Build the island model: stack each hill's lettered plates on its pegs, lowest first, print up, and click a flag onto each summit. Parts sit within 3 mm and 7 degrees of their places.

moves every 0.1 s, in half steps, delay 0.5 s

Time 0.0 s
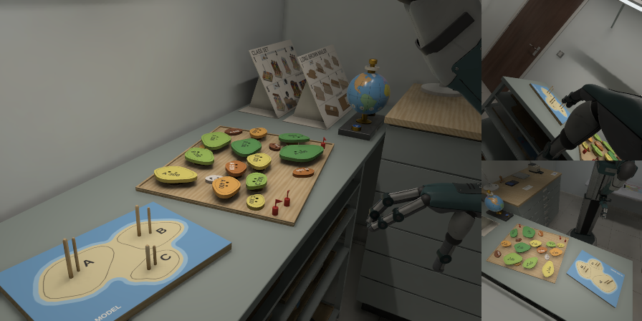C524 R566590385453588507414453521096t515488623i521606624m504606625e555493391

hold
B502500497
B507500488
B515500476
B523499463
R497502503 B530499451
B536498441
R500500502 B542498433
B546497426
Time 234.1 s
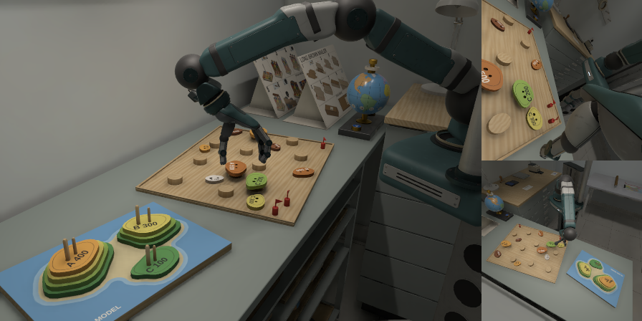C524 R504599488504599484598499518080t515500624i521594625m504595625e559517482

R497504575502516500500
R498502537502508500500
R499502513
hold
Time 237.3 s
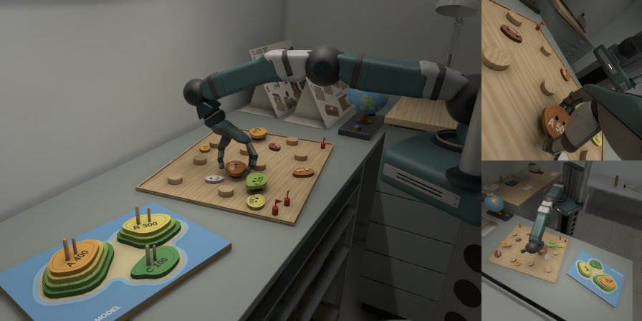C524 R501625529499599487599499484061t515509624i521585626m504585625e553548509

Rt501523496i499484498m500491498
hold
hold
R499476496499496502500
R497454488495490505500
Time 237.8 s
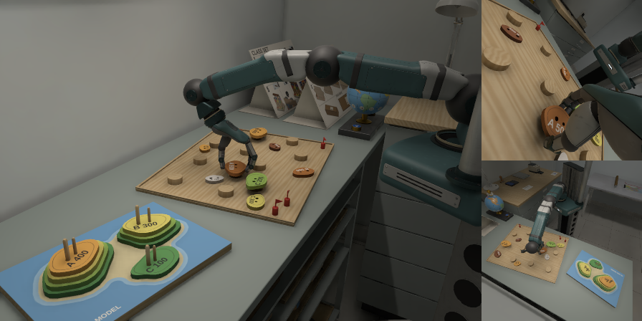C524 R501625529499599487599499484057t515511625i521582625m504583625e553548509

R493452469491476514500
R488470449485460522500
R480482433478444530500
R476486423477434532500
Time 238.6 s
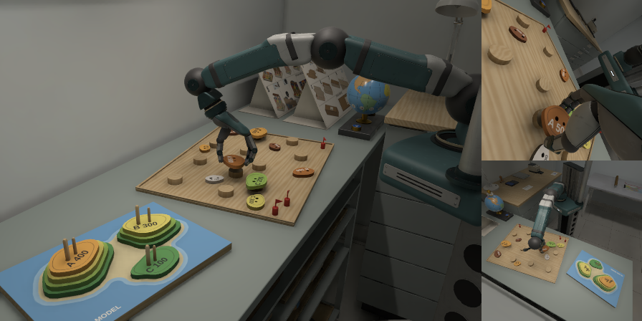C524 R499618523493598479600508500056t515511624i521582625m504582625e555535506

R471488420484426530500
R471488418486424530500
R473488418490424527500
R473486420492424528500
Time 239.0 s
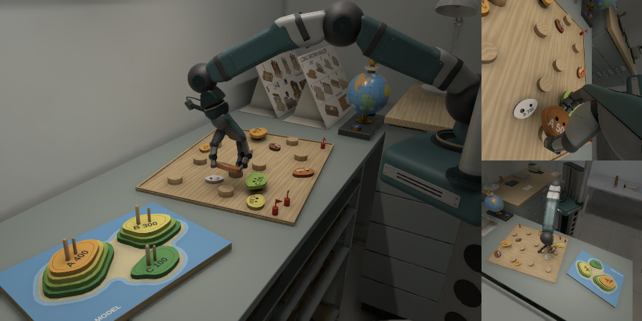C524 R494615506486590458584533543056t515511624i521582625m504582625e559521497

R475486420494424528500
R479486417496422528500
R488488412498422525500
R493486409500422527500
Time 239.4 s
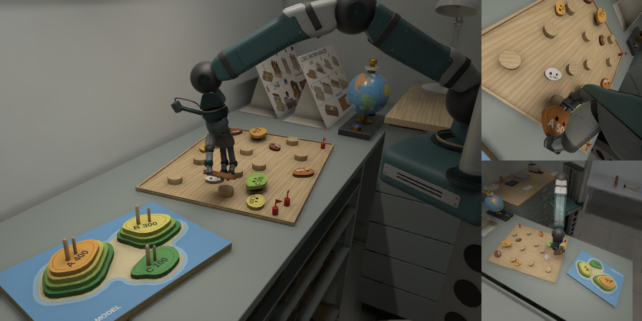C524 R489612488495582443543553573056t515511624i521582625m504582625e561514489

R504486409502422526500
R507484408504424528500
R511486407506424527500
R513484405508424527500
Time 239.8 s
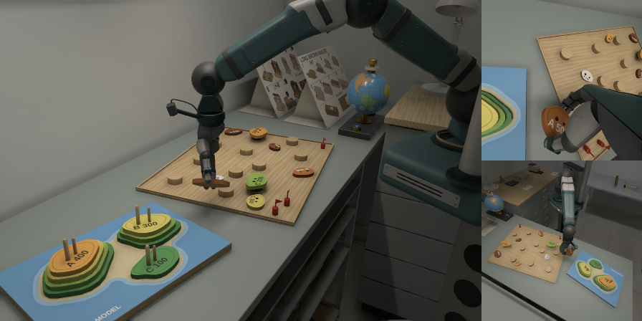C524 R484610471512580441490561579056t515511624i521582625m504582625e564510481

R515486404511424528500t500523497m501491499
R515484404511424528500
R517486404513426530500
R516486402514426532500
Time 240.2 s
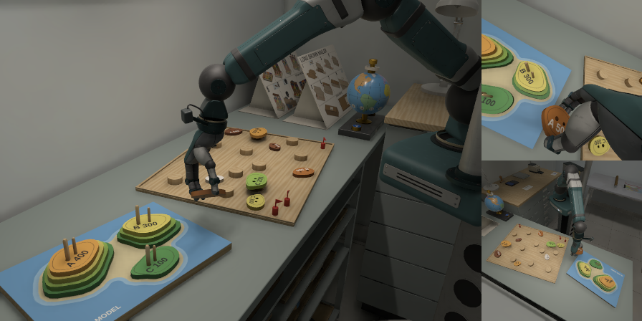C524 R485607453527584453439553559056t515511624i521582625m504582625e568505473

R518486401516426533500
R519486403516428533500
R520486407518432533500
R520490411518436533500
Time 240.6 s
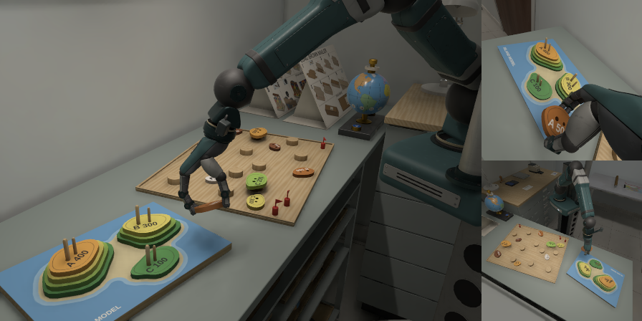C524 R488604435530592475408535519056t514511624i521582625m504582625e573501466

R518490426513450528500
R514494445509464522500
R507496470505480513500
R503498487
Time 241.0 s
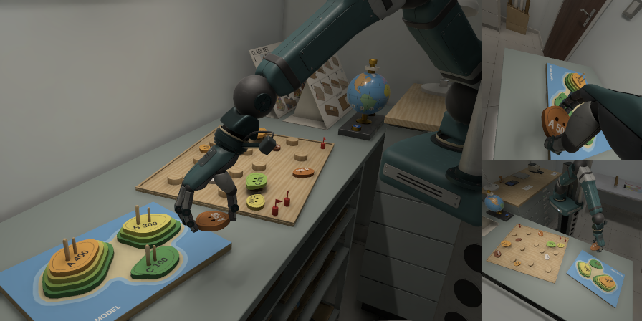C524 R491602417515599497405513472056t514511624i521582625m504582625e578498459

hold
hold
hold
Rt502524497
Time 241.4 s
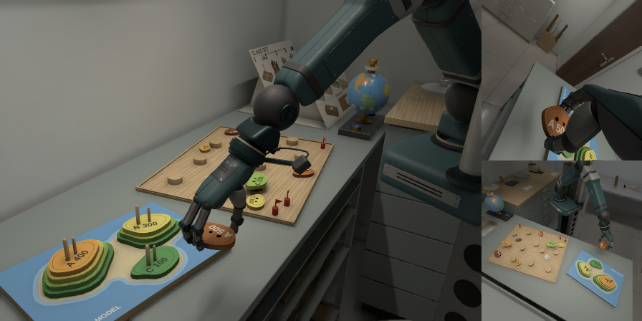C524 R493600403495600508419501442056t514511624i521582625m504582625e581498453

hold
R502500500
hold
hold
hold
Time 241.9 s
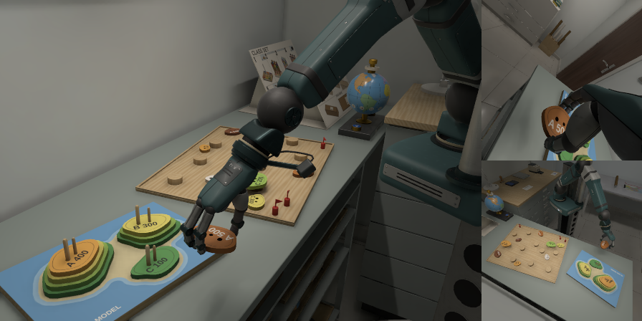C524 R493600401491599509423499437056t514511624i521582625m504582625e582498453

B500500498
B500500491
B500500479
Rt503524496 B500500466
R499500502 B500500454
B500500445
R500500502 B500500436
R500498502 B500500429
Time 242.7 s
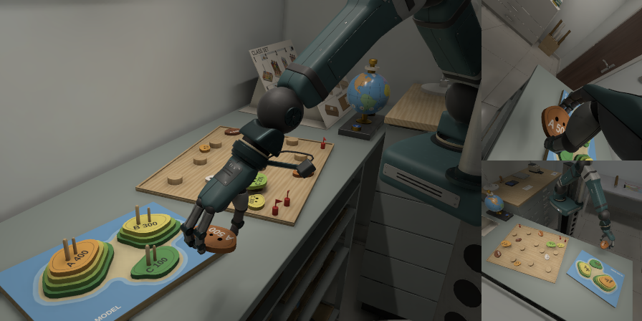C524 R493600402491599509422499437056t514511624i521582625m504582625e582498453

B500500423
R500498502 B500500420
B500500417
B500500415
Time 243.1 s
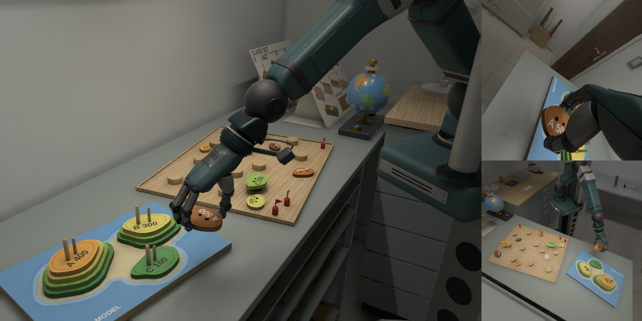C524 R486600420492599511415499447056t515511624i521582625m504582625e580498461

B500500416
B500500419
B500500424
B500500430
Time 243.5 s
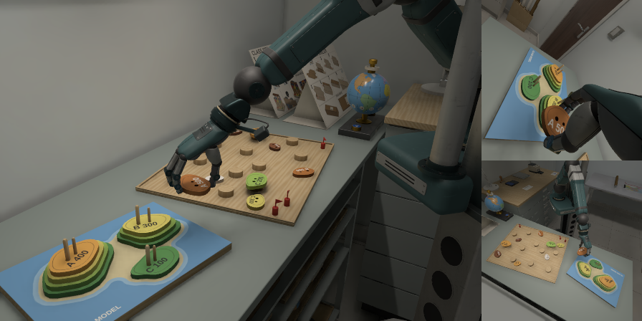C524 R480600450494599512407499464056t515511624i521582625m504582625e580498474

B500500437
B500500446
R500500500 B500500456
R500500498 B500500468
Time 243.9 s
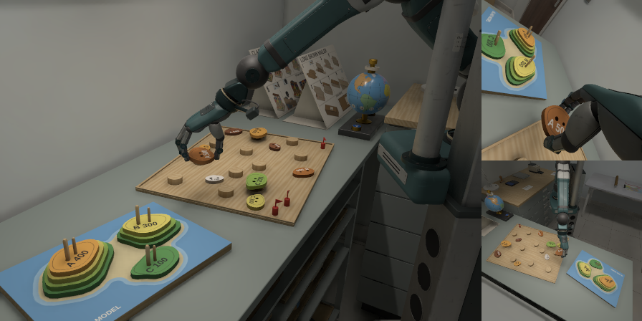C524 R480600493497599513401499490056t515511624i521582625m504582625e582497488

B500500479
B500500490
R500500498t500523497 B498500496
B493500498
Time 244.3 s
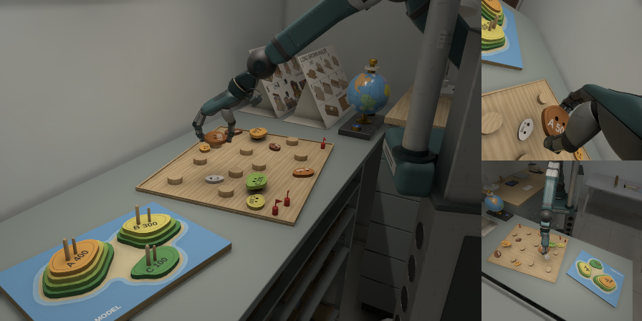C524 R487600522500599513400499508056t515511624i521582625m504582625e587497499

B486500496
B479500493
B474500490
B468500487
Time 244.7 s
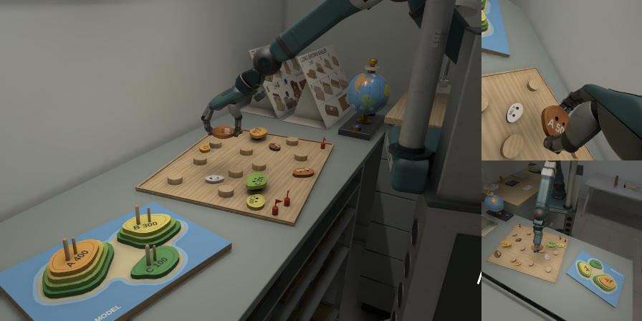C524 R491600533501599513401499515056t515511624i521582625m504582625e589498502

B463501485
B457501483
B452501483
B447501482
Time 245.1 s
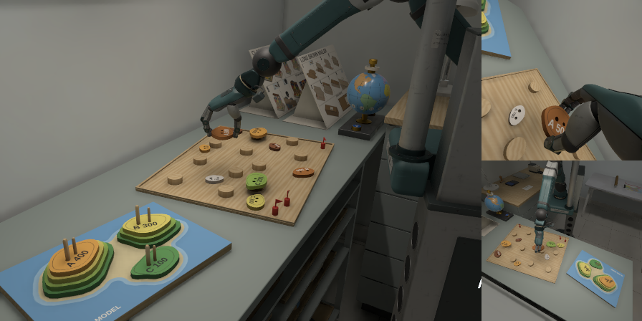C524 R490600529501599513401499516056t514511624i521582625m504582625e588498498

B442501479
R502498501 B438501477
Rt502524496i500485498 B435501476
B432502474
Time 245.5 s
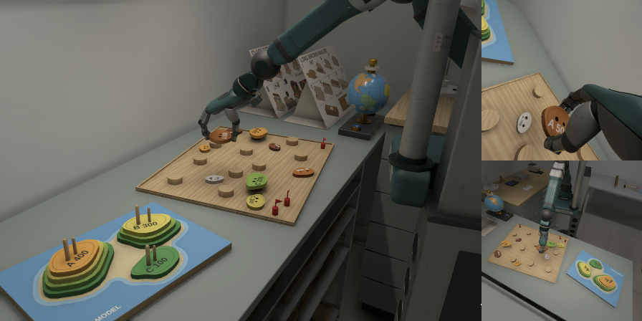C524 R489600522501599513402499520056t514511624i521582625m504582625e585498486

B429502473
B426502473
B424502473
B422502471
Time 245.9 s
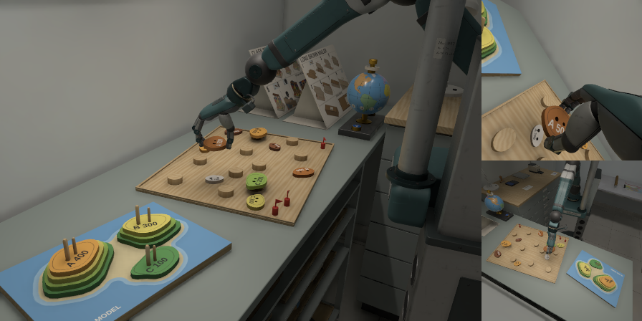C524 R486600508502599513403499525056t514511624i521582625m504582625e580498467

B422502471
B421502471
B421502471
B422502471
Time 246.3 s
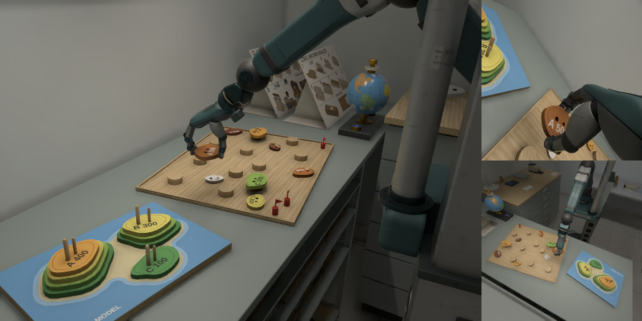C524 R482600492503599513406499533056t514511624i522582625m504582625e572497444

B423502471
B424502472
B426502473
B428502473
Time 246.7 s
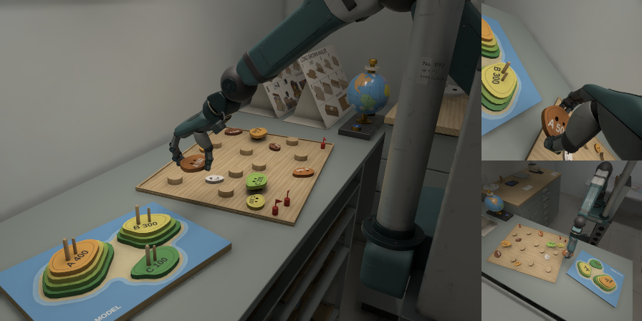C524 R475600475504599513409499541056t514511624i522582625m504582625e561497420

B432502475
Rt503524496 B434502476
B439502478
R500500500 B442502479
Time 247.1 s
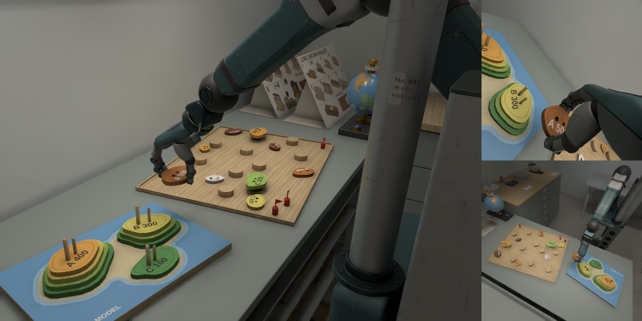C524 R467600458505599512412499548056t514511624i522582625m504582625e548497396

B447501482
B452501484
B457501485
B462501485
